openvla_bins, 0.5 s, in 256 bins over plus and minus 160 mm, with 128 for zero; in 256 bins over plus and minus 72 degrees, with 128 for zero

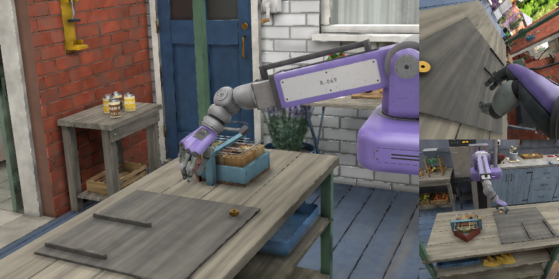R -45 98 1707, -20 90 40, -62 20 -76, 36, tips 15 23 122, 24 73 123, 6 73 123, -8 31 78, -18 32 70. Base. Camera 674, -5 -96 -28

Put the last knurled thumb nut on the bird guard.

170 148 99 124 102 104 98 128 128 128 128 128 128 128 128 128 128 128 128 128 128 128 128 128 128
